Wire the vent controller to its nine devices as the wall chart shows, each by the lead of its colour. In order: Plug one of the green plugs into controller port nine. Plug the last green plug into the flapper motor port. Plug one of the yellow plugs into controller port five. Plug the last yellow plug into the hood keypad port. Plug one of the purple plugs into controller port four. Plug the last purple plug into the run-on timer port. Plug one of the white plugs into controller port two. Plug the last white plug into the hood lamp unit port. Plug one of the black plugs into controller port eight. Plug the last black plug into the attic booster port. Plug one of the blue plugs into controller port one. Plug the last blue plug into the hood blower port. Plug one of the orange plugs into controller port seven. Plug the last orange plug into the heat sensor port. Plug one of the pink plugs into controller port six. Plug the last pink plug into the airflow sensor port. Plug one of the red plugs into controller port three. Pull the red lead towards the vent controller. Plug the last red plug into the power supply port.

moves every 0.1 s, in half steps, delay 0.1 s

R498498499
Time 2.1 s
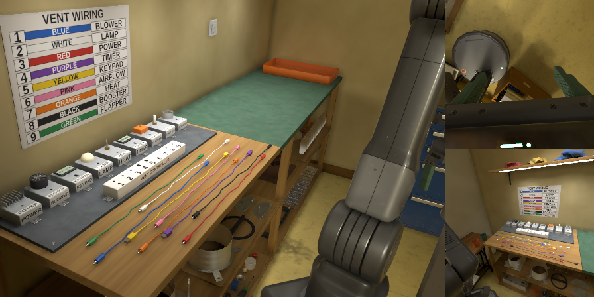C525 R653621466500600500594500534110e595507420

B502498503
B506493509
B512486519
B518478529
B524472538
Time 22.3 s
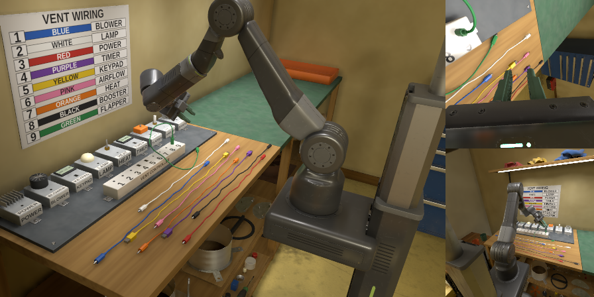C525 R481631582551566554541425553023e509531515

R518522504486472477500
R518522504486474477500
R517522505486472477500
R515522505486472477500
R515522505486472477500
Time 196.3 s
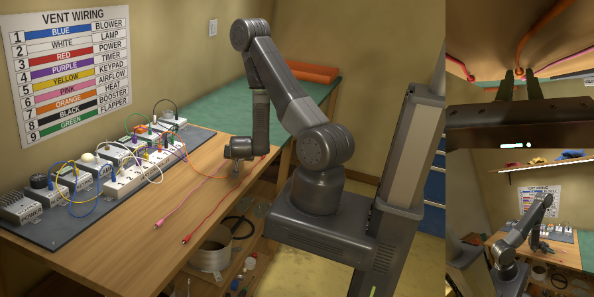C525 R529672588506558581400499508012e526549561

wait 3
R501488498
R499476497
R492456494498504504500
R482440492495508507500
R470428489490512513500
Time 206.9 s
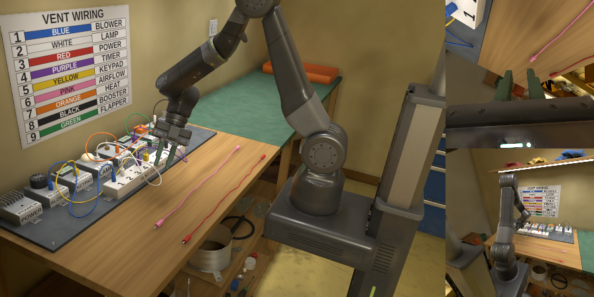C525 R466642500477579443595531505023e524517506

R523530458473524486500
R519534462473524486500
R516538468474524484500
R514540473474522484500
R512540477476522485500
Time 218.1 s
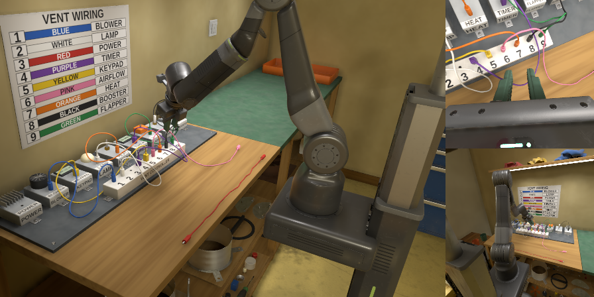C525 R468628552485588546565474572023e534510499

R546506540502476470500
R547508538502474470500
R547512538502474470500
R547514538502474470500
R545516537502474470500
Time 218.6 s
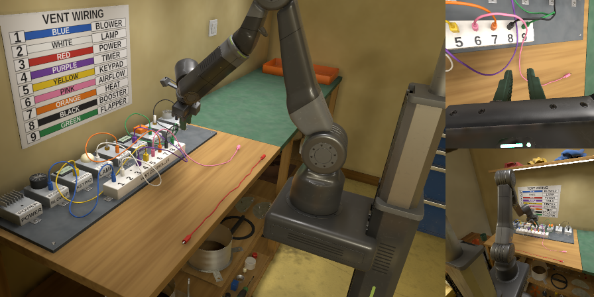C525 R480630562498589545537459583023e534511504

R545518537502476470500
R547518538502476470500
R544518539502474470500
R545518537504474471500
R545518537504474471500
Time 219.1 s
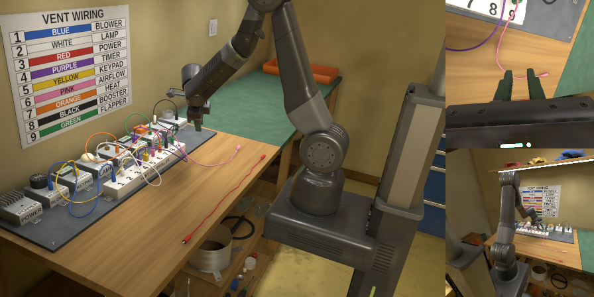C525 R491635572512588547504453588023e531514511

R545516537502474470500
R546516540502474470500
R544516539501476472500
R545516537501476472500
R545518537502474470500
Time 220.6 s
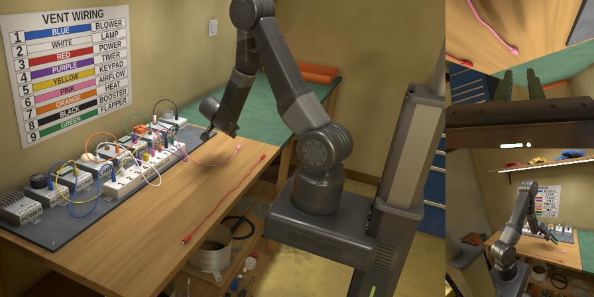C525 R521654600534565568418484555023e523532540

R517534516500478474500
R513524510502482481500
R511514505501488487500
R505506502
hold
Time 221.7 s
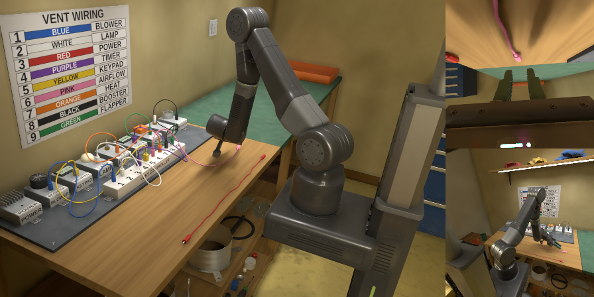C525 R527664607528557577406500534023e526541554

R519530532500480500500
R513530521500488500500
R506524511
R502516505502498501500
hold
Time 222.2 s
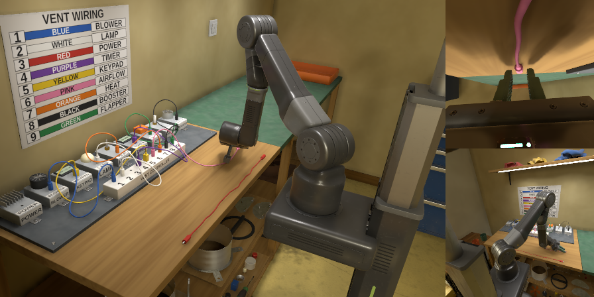C525 R529671613520557579403500524023e532548564

hold
hold
R502498496500500500477
hold
R501498498
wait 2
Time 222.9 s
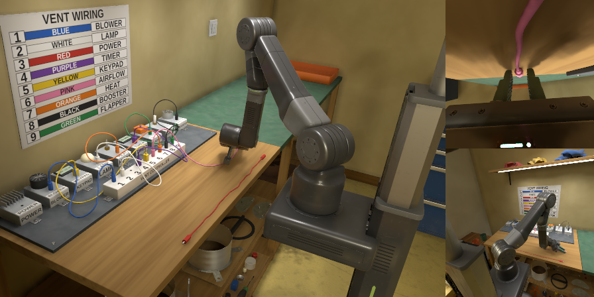C525 R529671613520557580403500524014e532548564

hold
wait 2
R501488498
R501476498
R495456498498504505500
R487440499496508509500
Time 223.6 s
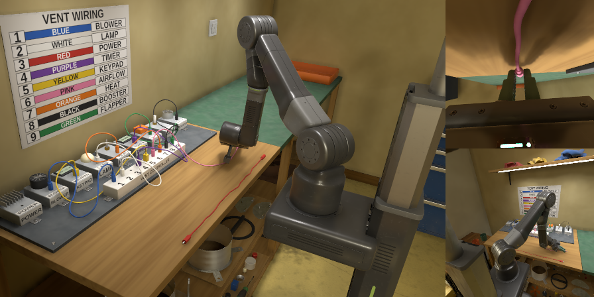C525 R529668613520557579403500524012e533543561

R478428501494514515500
R472430505491518520500
R470438504487522525500
R468446503486522527500
R468452503488524527500
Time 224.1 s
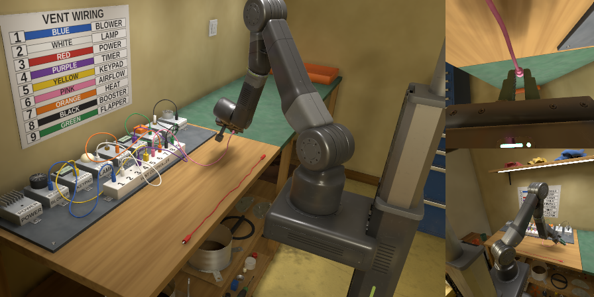C525 R522651615520567571409486540012e536528546

R468456503488524527500
R468460503488524527500
R469460502487526529500
R466462503485526529500
R466464503485524529500
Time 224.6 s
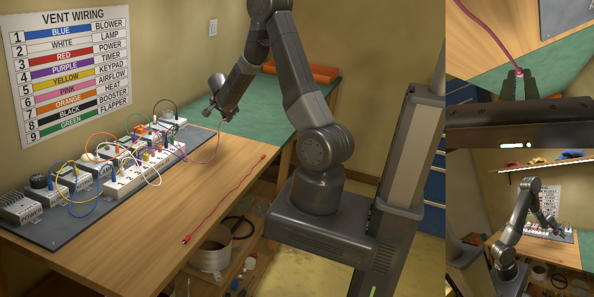C525 R513640616515580559427469561012e536521536

R462468503485524529500
R459472504487526529500
R454480506486526527500
R451484507486524527500
R449488506485524529500
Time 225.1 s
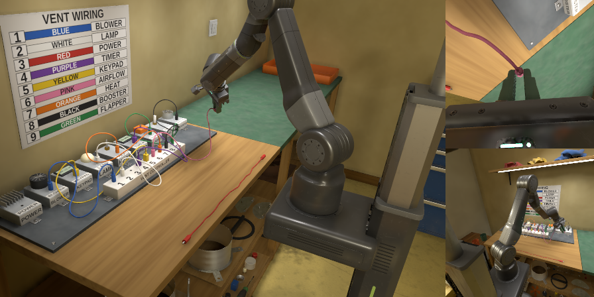C525 R502634618505589545452462579012e535521534

R448488508487524529500
R448490510487524529500
R446492509485524529500
R446492509485524529500
R445490511487524529500
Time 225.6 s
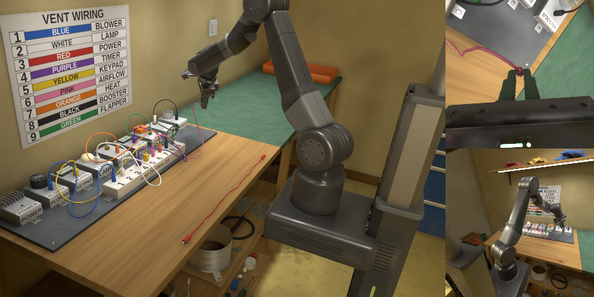C525 R487632621490593534481464591012e533524537

R447490512487524529500
R448490510487524529500
R446490509487524529500
R445490511487524529500
R445498511485524529500
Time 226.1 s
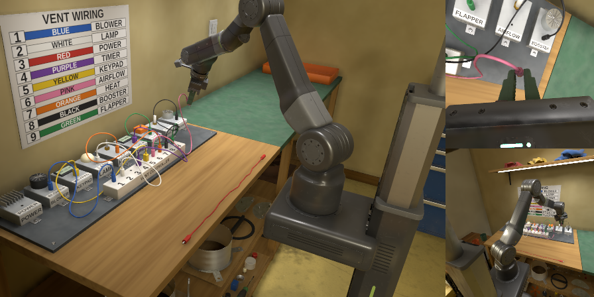C525 R473630625472592528511474596012e530528541

R445504511486522527500
R445516511489522526500
R447526512489522526500
R447540512490520524500
R451548511490516522500
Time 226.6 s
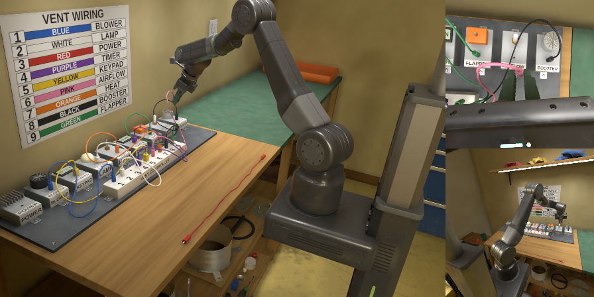C525 R458634629456586525535491593012e525536547

R459556508493512516500
R472556505497510512500
R484554502499506508500
R494548499
R501536498
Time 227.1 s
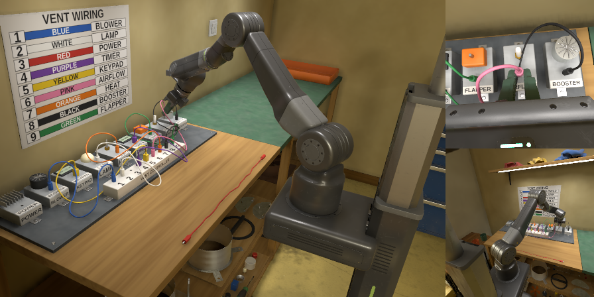C525 R449649631448582525544500590012e519546552

R502522496
R502510496
hold
R501498498
hold
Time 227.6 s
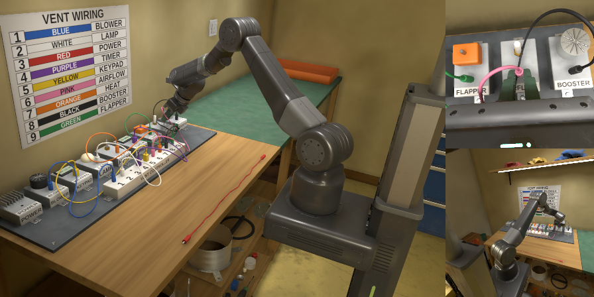C525 R449654631448582525544500590012e518548553

hold
R502502496
R503506497499500497500
R502506496
R500502496
R498500490
R496500485
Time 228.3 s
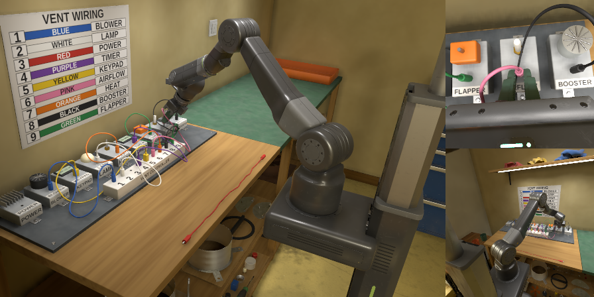C525 R449655631449583525544500590012e517548553

R493498482
R493496482
R497496488
R502498496
R507498505
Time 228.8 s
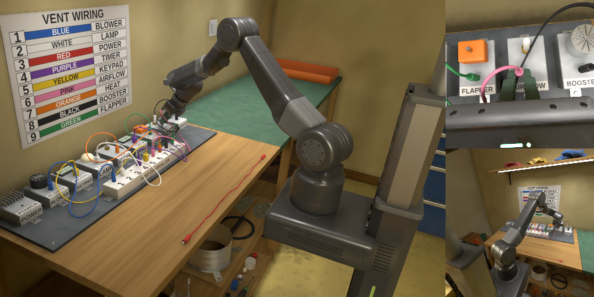C525 R448655627449582525544500590012e517547552

R508496512
R509494515
R508494512
hold
hold
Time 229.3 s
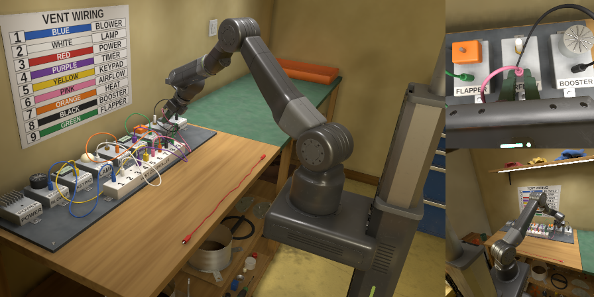C525 R450655631449583525544500590012e518548553

hold
R501498498
hold
R501498498502500501500
R501498498
R501502498
R501506498
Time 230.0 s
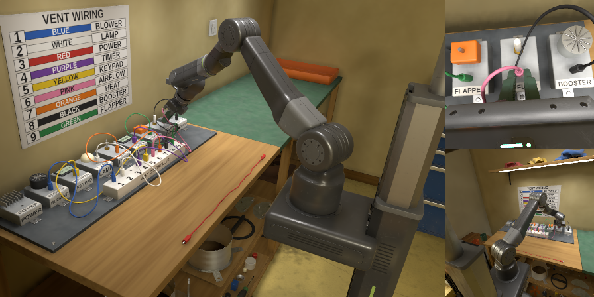C525 R450655631449582525544500590012e518548553

R501510498
R501514498
R501516498
R503520497
R503522497
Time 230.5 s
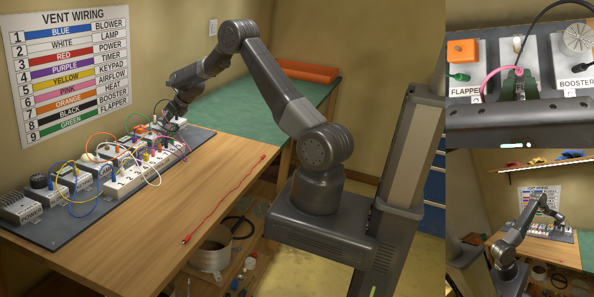C525 R450658631449582526544499590012e517550554

R503524497
R503524497
hold
R503508497
R502504496
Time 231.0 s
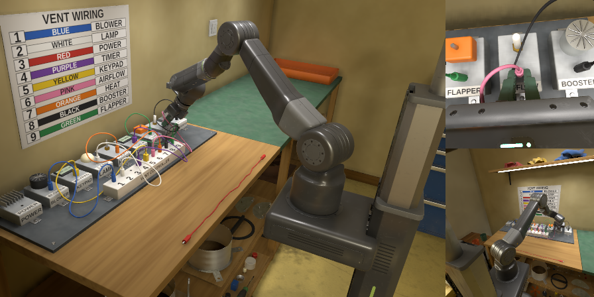C525 R450659631448581526544499590012e517551555

R502498496
R502496496
R502494496
hold
hold
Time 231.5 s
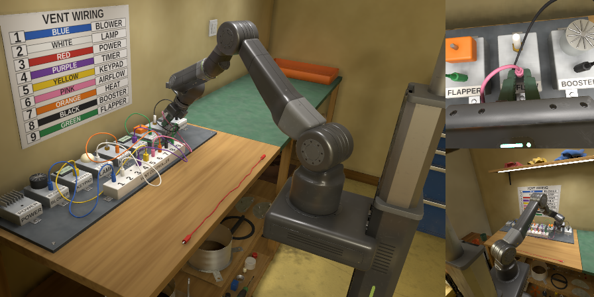C525 R450659631449582526544499590012e517550554

R502498496
R502500496500500500511
hold
hold
hold
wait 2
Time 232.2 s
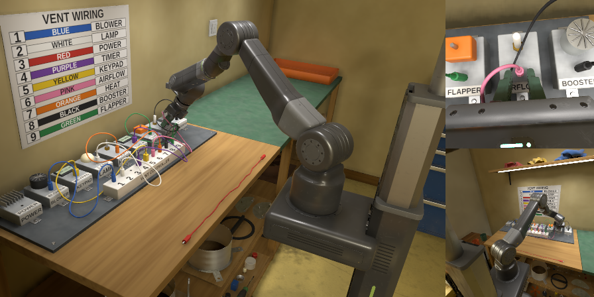C525 R450660631449582526544500590023e517550554

R508488497
R517474492
R529452484
R540436478
R545422476501498498500
R545416478503494493500
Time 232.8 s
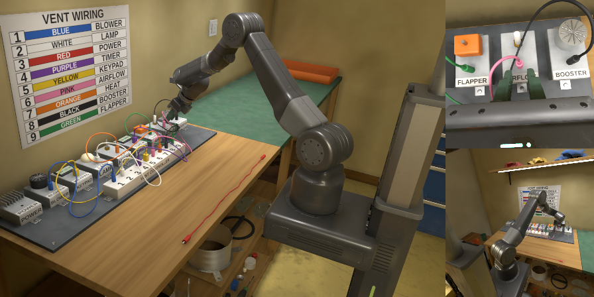C525 R457647627449582526544499590023e524539549

R545414478505490485500
R545420478507484479500
R548434475509480475500
R556450472510480472500
R563470466511480470500
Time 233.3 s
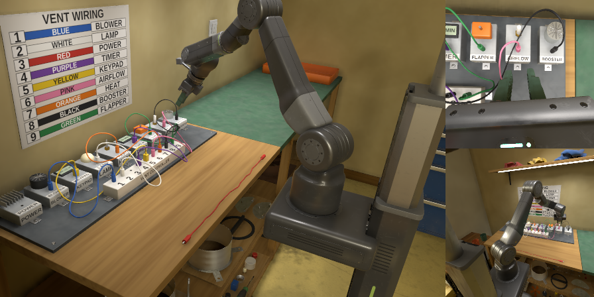C525 R469629622460588525531488594023e533525539

R568488464511478470500
R572500464510476467500
R574504465510478467500
R572508464511478470500
R571512463511478470500
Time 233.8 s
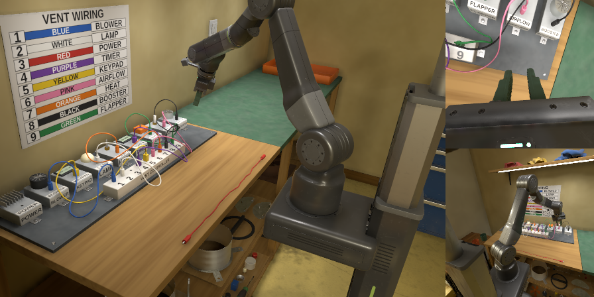C525 R487627613481594527506473596023e538518531

R570514465512476468500
R572518466512476468500
R572522466511478470500
R569524467511478470500
R569524467512478468500
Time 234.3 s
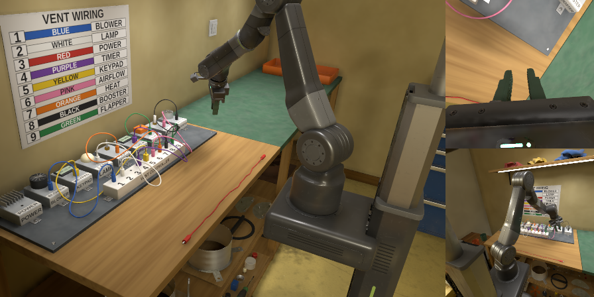C525 R506632604501594535477466591023e541514526

R569526467510478467500
R569524467511478470500
R568524469511478470500
R568524469511478470500
R568524469512478468500
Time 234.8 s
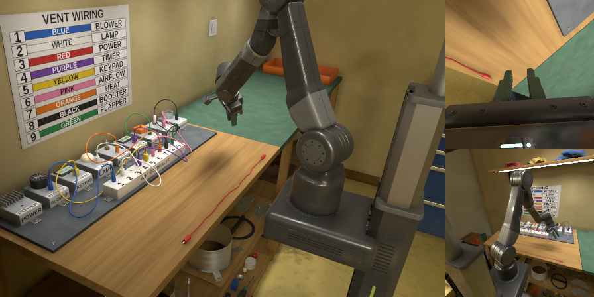C525 R523639595519587545449469580023e542514526

R566524470512476468500
R562528473511476470500
R554534476511476470500
R548536480511478470500
R541540481509478469500
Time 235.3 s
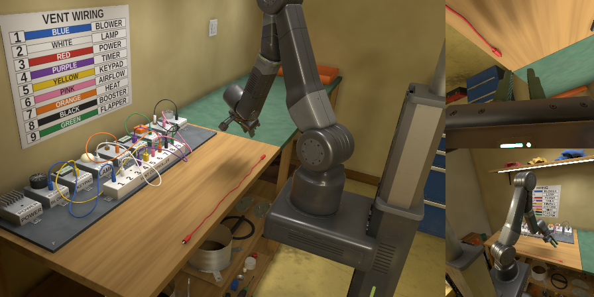C525 R540647588531574559426480564023e540519534

R538544484509478469500
R532546488511478470500
R526544490509478474500
R517534490506484481500
R512520492506490487500
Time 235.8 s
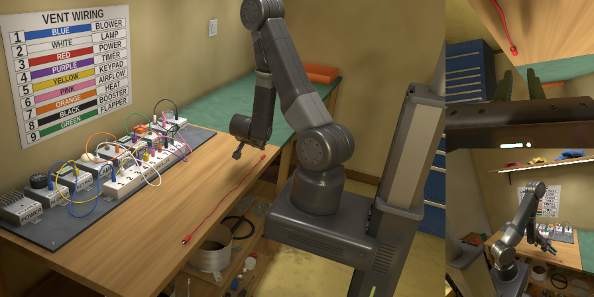C525 R548659585536560571412497547023e530534550

R506508496
R503502497501498498500
hold
hold
R505506509
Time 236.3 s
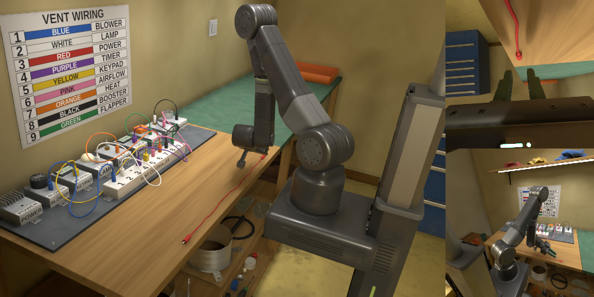C525 R549661584536557574410500544023e529537552

R510514522
R518524534
R523530538
R520532535
R514530523
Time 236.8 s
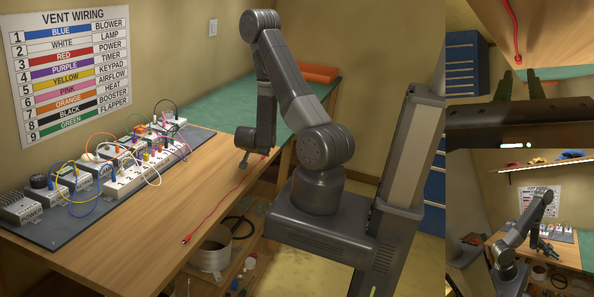C525 R553667592536557573410500544023e535544563

R506524511
R503516503
hold
R501500498
R501498498500500500477
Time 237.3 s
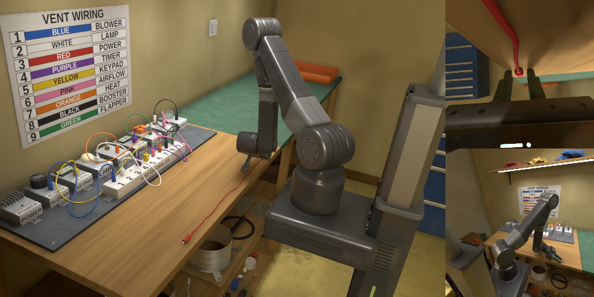C525 R554671594536557574410500544023e536548567

hold
hold
hold
hold
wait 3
R501490498
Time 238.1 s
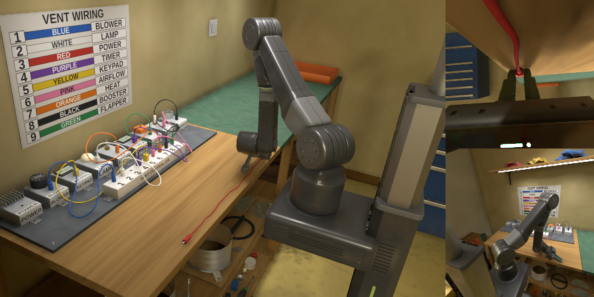C525 R554671595536557574410500544012e536548567

R500478496
R491458492498502505500
R480442487494506508500
R465438476489510515500
R453442468487514520500
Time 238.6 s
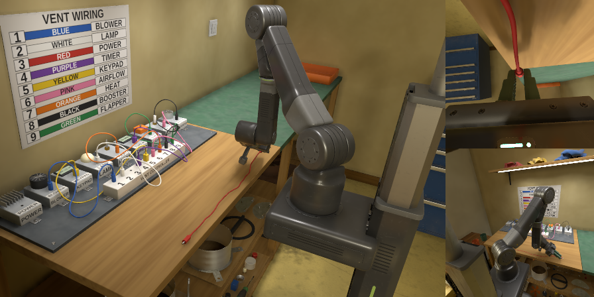C525 R550660592535563570412496547012e537533554

R444452464483516523500
R438462462482516527500
R433474458481516529500
R431482457480518531500
R431486459478518530500
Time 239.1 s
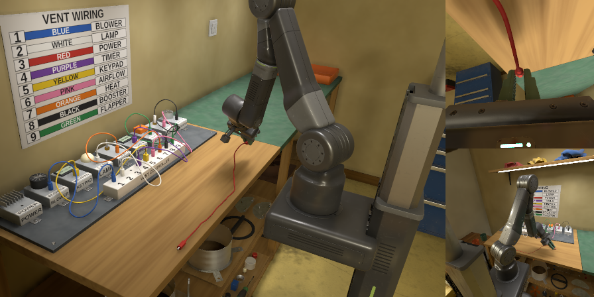C525 R533651582526581553423484562012e537518530

R431486459479518528500
R429486458481518529500
R430488456480518531500
R430490456478518530500
R429490458478518530500
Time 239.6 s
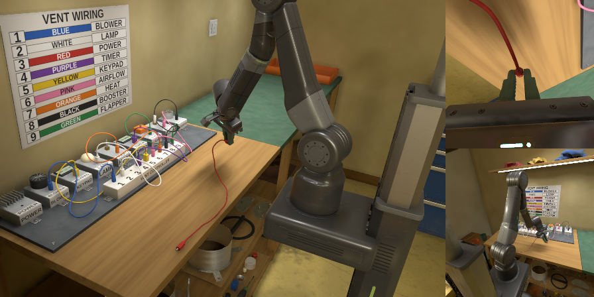C525 R513648572509594534439478576012e536513518

R427490457478518530500
R427492457478518530500
R427492457478518530500
R427490457478518530500
R427488457478518530500
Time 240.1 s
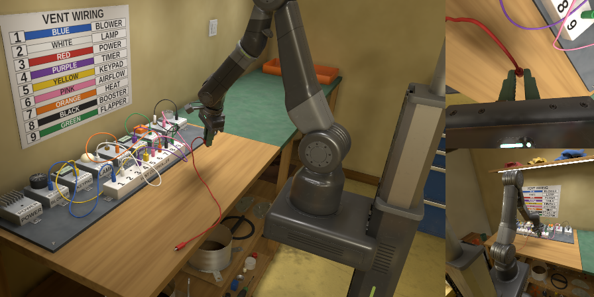C525 R491646560484598515461480590012e536512513

R427490457480518531500
R429492458481518529500
R430496456479516528500
R430502454479516528500
R431508453482516527500
